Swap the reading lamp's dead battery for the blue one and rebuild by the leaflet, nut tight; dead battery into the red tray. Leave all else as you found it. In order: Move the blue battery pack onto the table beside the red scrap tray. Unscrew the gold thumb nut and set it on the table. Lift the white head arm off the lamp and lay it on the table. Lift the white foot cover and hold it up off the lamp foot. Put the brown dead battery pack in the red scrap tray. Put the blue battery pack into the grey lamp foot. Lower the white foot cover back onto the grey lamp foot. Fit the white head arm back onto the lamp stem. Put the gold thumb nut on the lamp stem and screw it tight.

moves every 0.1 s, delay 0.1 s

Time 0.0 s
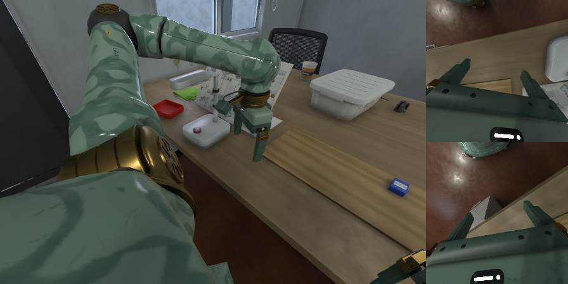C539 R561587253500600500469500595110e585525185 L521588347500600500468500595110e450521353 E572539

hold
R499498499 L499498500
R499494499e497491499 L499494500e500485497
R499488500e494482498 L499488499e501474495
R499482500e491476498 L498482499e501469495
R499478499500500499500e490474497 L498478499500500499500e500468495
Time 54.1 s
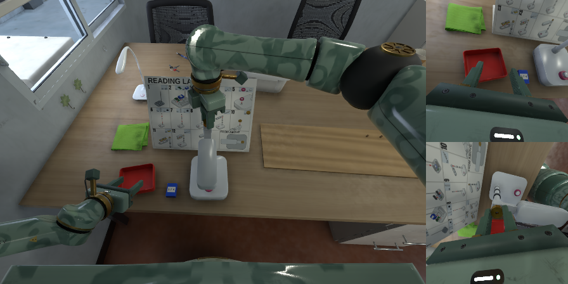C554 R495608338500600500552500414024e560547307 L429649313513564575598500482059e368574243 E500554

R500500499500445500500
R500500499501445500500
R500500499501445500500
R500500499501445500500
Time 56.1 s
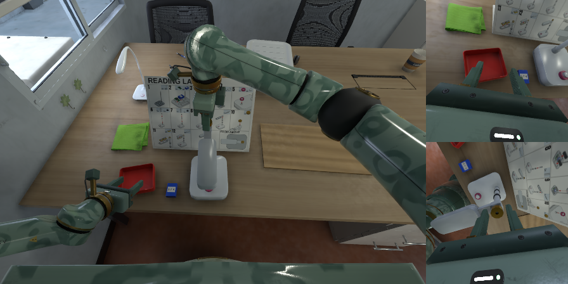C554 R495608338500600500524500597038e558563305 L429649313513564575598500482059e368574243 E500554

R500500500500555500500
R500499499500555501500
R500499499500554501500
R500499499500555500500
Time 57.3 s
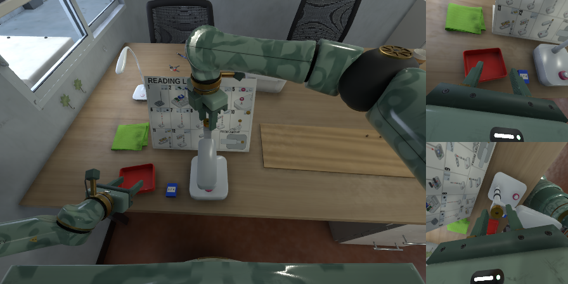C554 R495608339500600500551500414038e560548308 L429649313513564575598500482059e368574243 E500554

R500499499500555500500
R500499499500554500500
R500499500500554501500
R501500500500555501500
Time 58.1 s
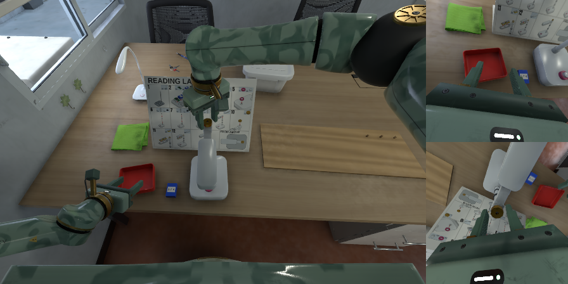C554 R495608338500600501414500449038e558536308 L429649313513564575598500482059e368574243 E500554

R501499500499554501500
R500499500499554500500
R500499500500555500500
R500500499500551500500
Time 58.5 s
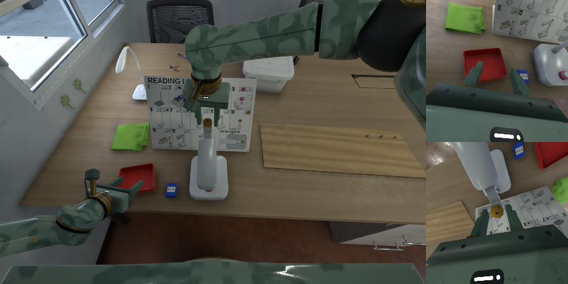C554 R495608338500600500403500524038e556530307 L429649313513564575598500482059e368574243 E500554

R500499499500533501500
R500499500500513500500
hold
R500500499500499500462
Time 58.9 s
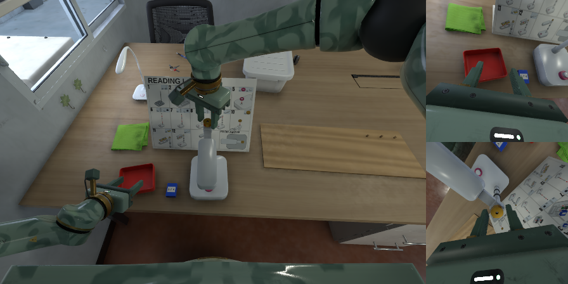C554 R495607338500600500420500560038e554526306 L429649313513564575598500482059e368574243 E500554

R500500499
hold
hold
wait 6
R501500499500479500500
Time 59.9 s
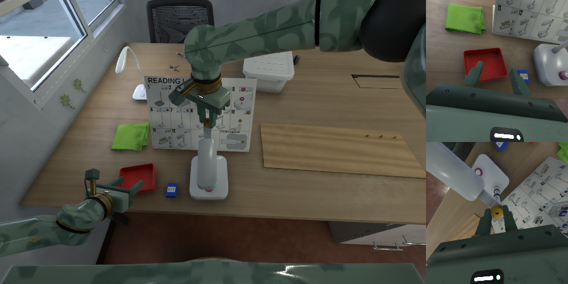C554 R495608338500600500419500559025e554526306 L429649313513564575598500482059e368574243 E500554

R501500499500457500500
R500500499500446500500e507513502
R500500499500445500500
R500500500500445500500
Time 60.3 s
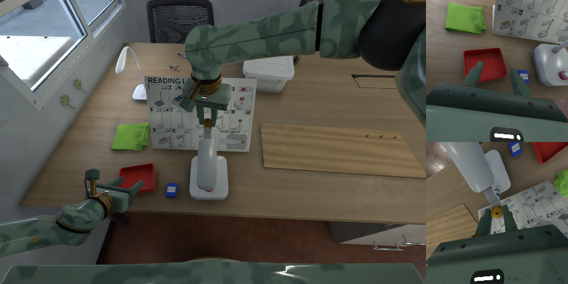C554 R495608338500600500401500515025e556530307 L429649313513564575598500482059e368574243 E500554

R500500500500445500500
R500500500500445500500
R500500500500445500500
R500500499501445500500
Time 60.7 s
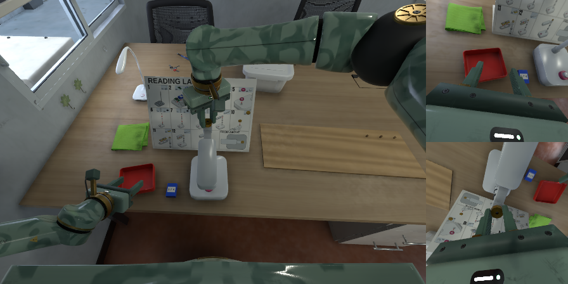C554 R495608338500600500420500440024e558537308 L429649313513564575598500482059e368575243 E500554

R500501499501445500500
R500501499501445499500
R500501499500446499500
R499501499500446500500
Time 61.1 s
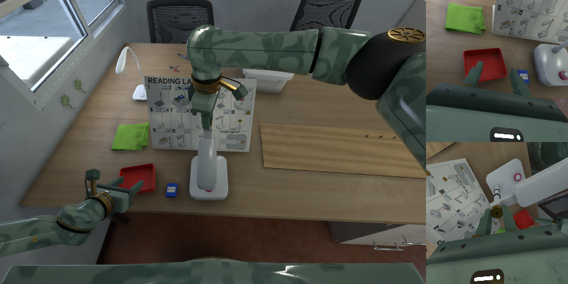C554 R495608338500600500486500401024e560543308 L429649313513564575598500482059e368575243 E500554

R499501499500445500500
R499501499500445500500
R500501499500445500500
R500501499500445500500
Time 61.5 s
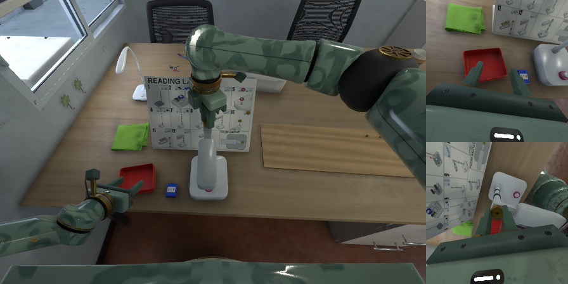C554 R495608339500600500560500420024e560549307 L429649313513564575598500482059e368575243 E500554

R500501499501445500500
R500501499501445500500
R500501498500445500500
R500501498500445500500
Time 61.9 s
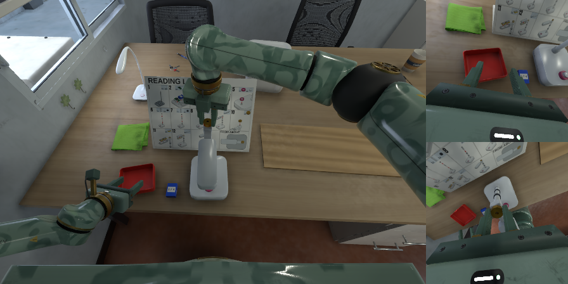C554 R495608339500600500599500485024e560554307 L429649313513564575598500482059e368575243 E500554

R500501498500445500500
R500501498500445500500
R500501498500445500500
R500501499501445499500
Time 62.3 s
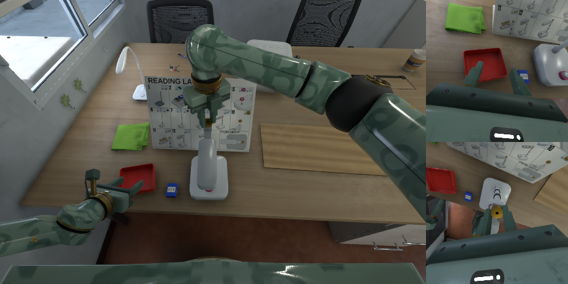C554 R495608339500600500580500560024e559559306 L429649313513564575598500482059e368575243 E500554

R500501499501445500500
R500501499500445500500
R501501499500449500514
R501501499500467500500
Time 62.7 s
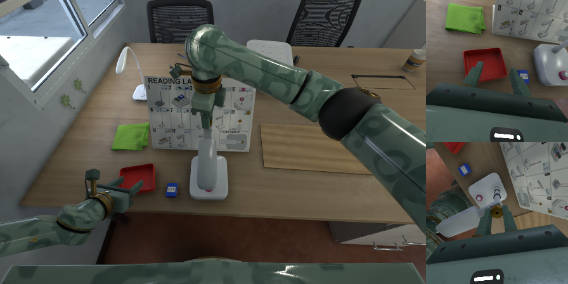C554 R495608339500600500515500599024e557564305 L429649313513564575598500482059e368575244 E500554

hold
hold
R499500499500503500500
R500499499500521500500
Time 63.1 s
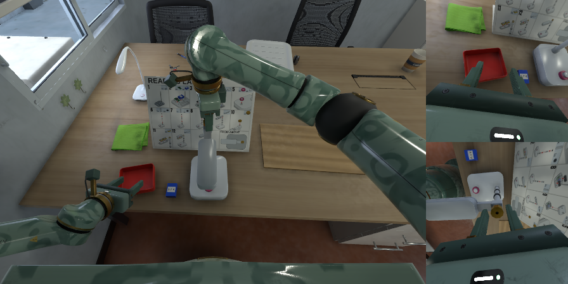C554 R495608338500600500485500599038e557566304 L429649313513564575598500482059e368575243 E500554

R500499500500542500500
R500499500500553500500
R500500500500555500500
R500499500500555500500
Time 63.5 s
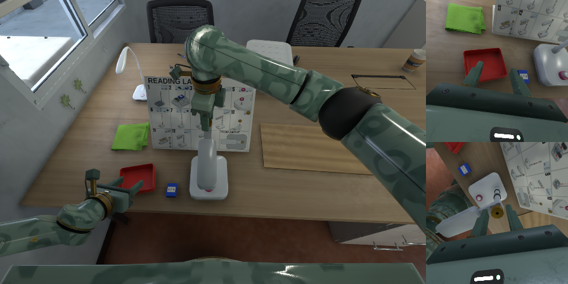C554 R494608338500600500533500594038e558562305 L429649313513564575598500482059e368575244 E500554

R500499499500555500500
R500499499500555500500
R500500499500555501500
R501500500500554501500
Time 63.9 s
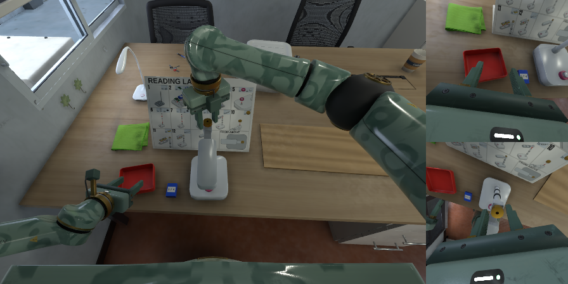C554 R494608338500600500590500543038e559557306 L429649313513564575598500482059e368575243 E500554

R501499500500554500500
R500499500500555500500
R500499499500555500500
R500499499500555501500
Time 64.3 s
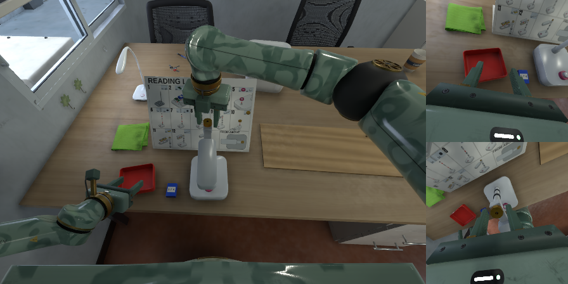C554 R495608338500600500594500466038e560552307 L429649313513564575598500482059e368575243 E500554

R500499500499554501500
R500500500499554500500
R500500500500555500500
R500499499500555500500
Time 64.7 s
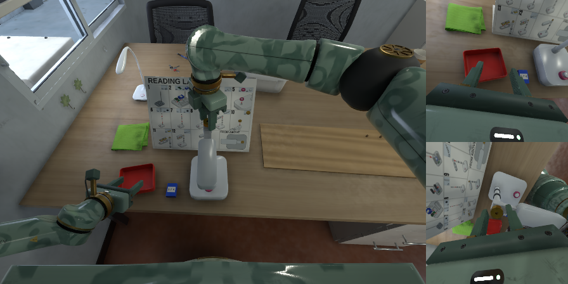C554 R494608338500600500543500410038e560547308 L429649313513564575598500482059e368575243 E500554

R501499499500555500500
R501499499500554500500
R500500500500554501500
R500499500500555501500
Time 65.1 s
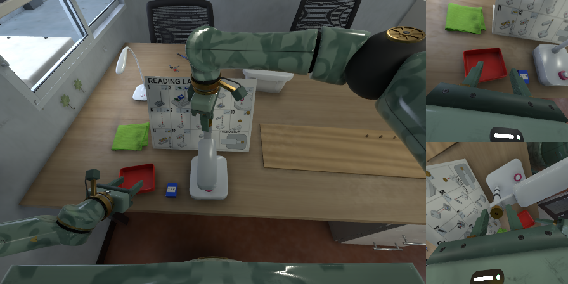C554 R495608338500600500466501406038e559541308 L429649313513564575598500482059e368575244 E500554

R500499499499555501500e495483500
R500499499499555500500
R500499500500554500500
R500499500500554500500
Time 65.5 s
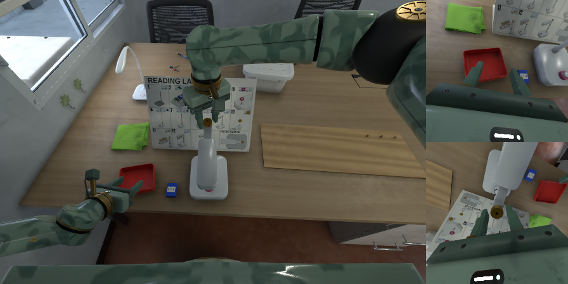C554 R495608338500600500410500457038e558534308 L429648313513564575598500482059e368574243 E500554

R500499499500555501500
R500500499500555501500
R500500500500551500500
R500499500500533500500
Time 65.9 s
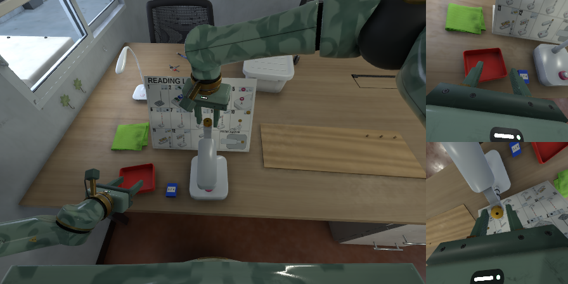C554 R495608338500600500406500534038e556528307 L429648313513564575598500482059e368574243 E500554

hold
hold
R501500499500499500462
hold
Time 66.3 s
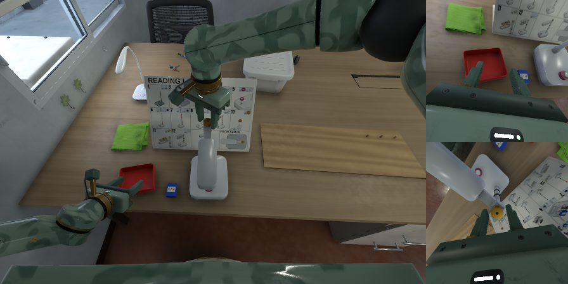C554 R495607338500600500420500560038e554526306 L429648313513564575598500482059e368574243 E500554

R500500499500500500500
hold
hold
hold
R501500499500478500500
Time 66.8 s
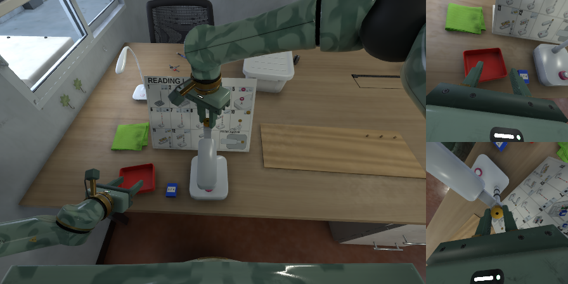C554 R495607338500600500420500560025e554526306 L429648313513564575598500482059e368574243 E500554

R501500499500456500500e504511503
R501500500500446500500
R501500500500446500500
R500500500500445499500
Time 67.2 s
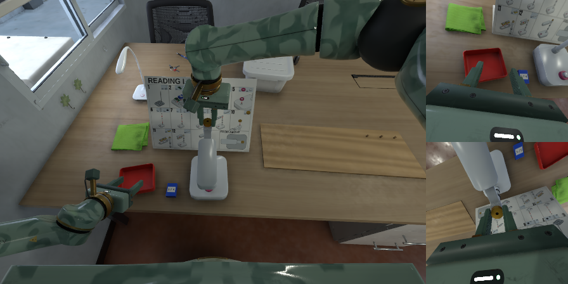C554 R495608338500600500400500505024e556530307 L429649313513564575598500482059e368574243 E500554

R500500500500445499500
R500500500500446500500
R500500500501446500500
R500500500501445500500
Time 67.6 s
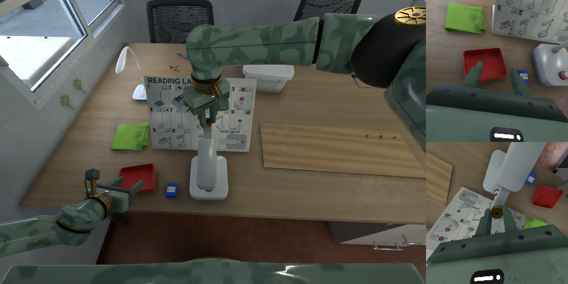C554 R495608338500600500426500433024e559537308 L429649313513564575598500482059e368574243 E500554

R499500500500445500500
R499500500500445500500
R499500499501445500500
R499500499501445500500
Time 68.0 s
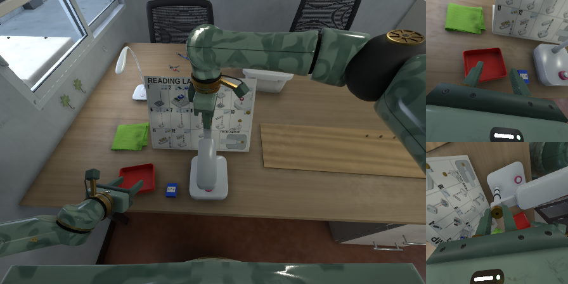C554 R495607338500600500495500400024e560543308 L429649313513564575598500482059e368574243 E500554

R499500499500446500500
R499500499500446500500e500510499
R499500498500445500500
R499500498500445500500
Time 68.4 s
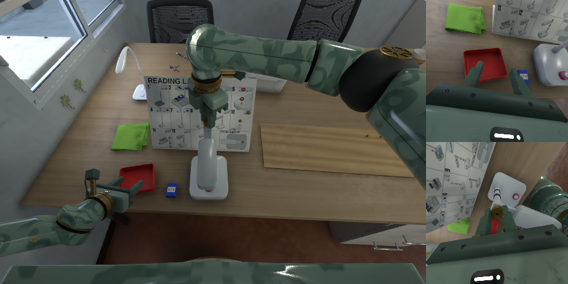C554 R495607339500600500567500425024e560548307 L429649313513564575598500482059e368574243 E500554

R499500498500445500500
R499500498501445500500
R499500498501445500500
R500500498500445500500
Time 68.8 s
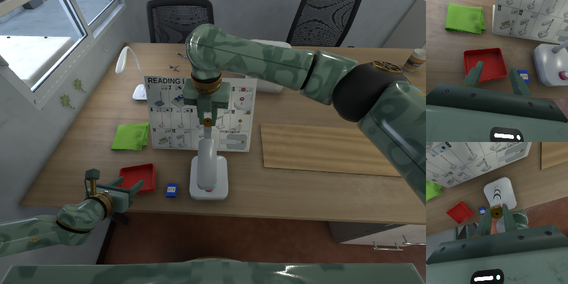C554 R495607339500600500600500495024e560553307 L429649313513564575598500482059e368574243 E500554

R500500498500446500500
R500500498500446500500
R500500498500445499500
R500500498500445499500
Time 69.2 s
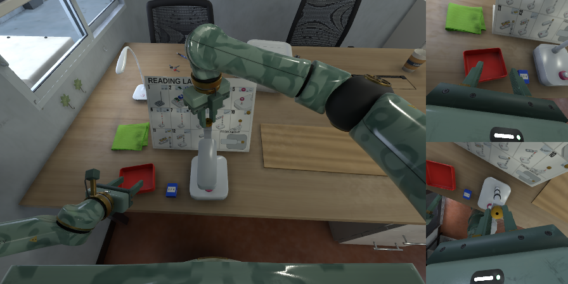C554 R495607339499600500575500566024e559558306 L429649313513564575598500482059e368574243 E500554

R500500498500445500500
R501500499500445500500
R501500499500449500500
R501498499500467499500
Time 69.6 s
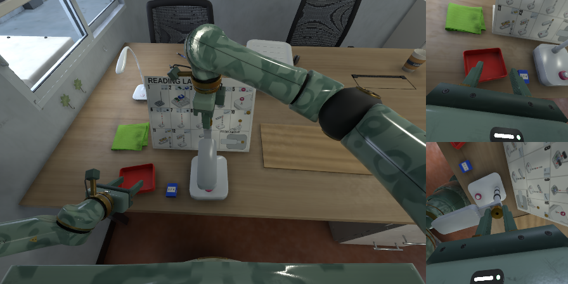C554 R494607338500600500506500600024e558563305 L429649313513564575598500482059e368574243 E500554

R501497499
R501497499500498500500
hold
hold
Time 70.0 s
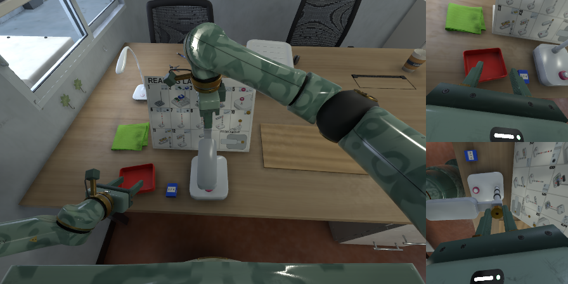C554 R495607338500600500486500599024e557564304 L429649313513564575598500482059e368574243 E500554

R502489499500501500500
R506483498500504500500
R515491495500517500500
R525507492500531500500
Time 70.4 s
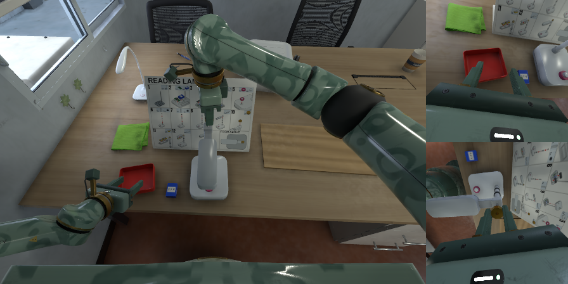C554 R496603338500600500490500600024e559562305 L429649313513564575598500482059e368574243 E500554

R534519491499540500500
R538524490499544500500
R539526489499545500500
R539526488500546500500
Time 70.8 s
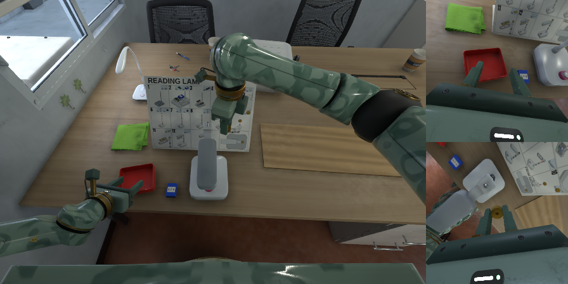C554 R510611334500600500546500589024e573563303 L429649313513564575598500482059e368574243 E500554

R539526488500546500500
R538525489500546500500
R535526489499546500500e531511482
R533526489499546500500
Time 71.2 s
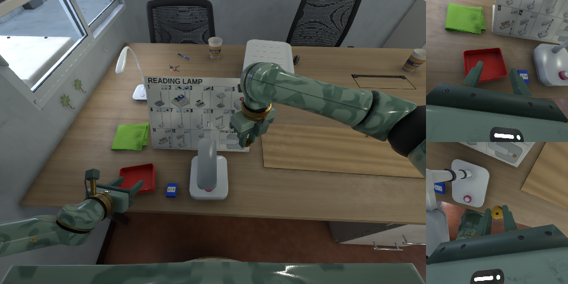C554 R526622329500600501591500541024e589566297 L429649313513564575598500482059e368574243 E500554

R531526488500546500500
R529527488500545500500
R529533486500545500500
R530538484500545500500
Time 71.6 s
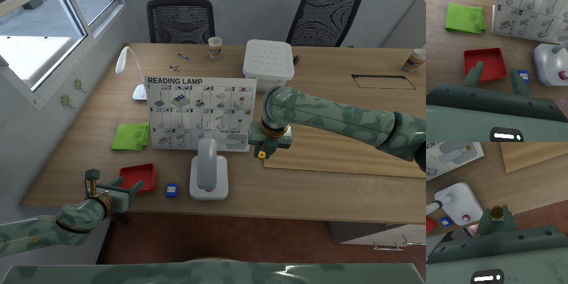C554 R538633325500600500597500477024e600571290 L429649313513564575598500482059e368574243 E500554

R528541482500546500500
R523541482500546500500
R519542483500546500500
R516541483500544500500
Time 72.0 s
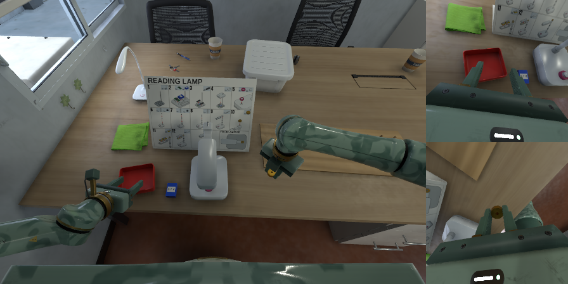C554 R549650317500600500563500422024e607577280 L429649313513564575598500482059e368574243 E500554

R513540486500537500500
R509536489500528500500
R505529494500516500500
R503521497
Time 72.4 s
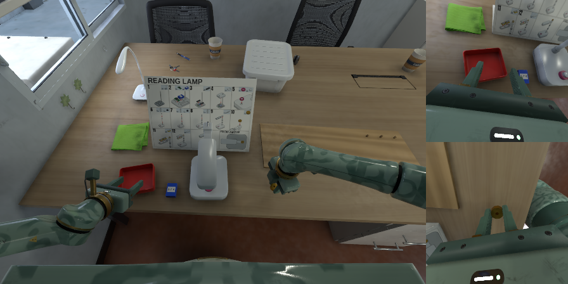C554 R554667312500600500519500402024e608583273 L429649313513564575598500482059e368574243 E500554

R501513499
R500507500
hold
hold
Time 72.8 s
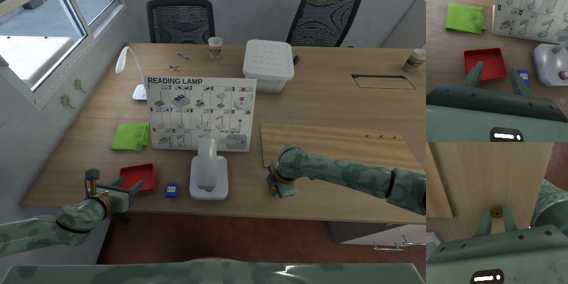C554 R554672312500600500517500402024e607586272 L429649313513564575598500482059e368574243 E500554

hold
R500500499
hold
R500502500
R500503500
R500504500
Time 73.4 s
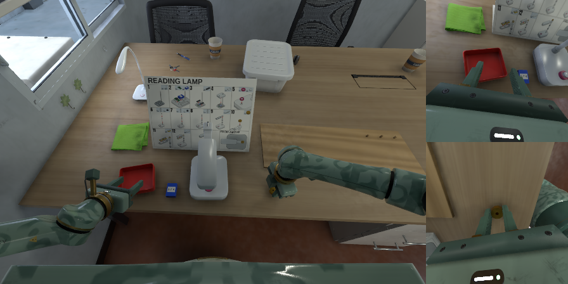C554 R554672311500600500518500402024e606587272 L429649313513564575598500482059e368574243 E500554

R500504500
R500504500
R500500500
hold
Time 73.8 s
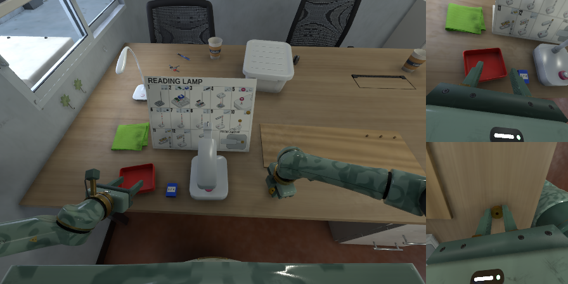C554 R554674312500600500518500402024e606587272 L429649313513564576598500482059e368575244 E500554

hold
hold
hold
hold
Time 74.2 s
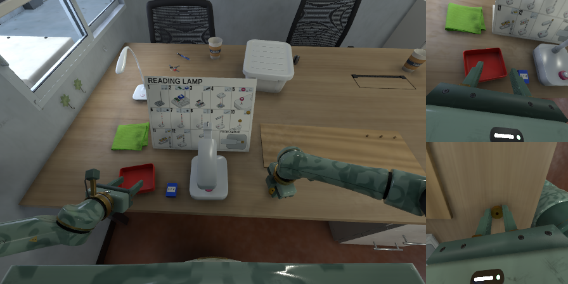C554 R554674312500600500518500402024e606587272 L429649313513564575598500482059e368574244 E500554

R500500500500500500516
hold
hold
hold
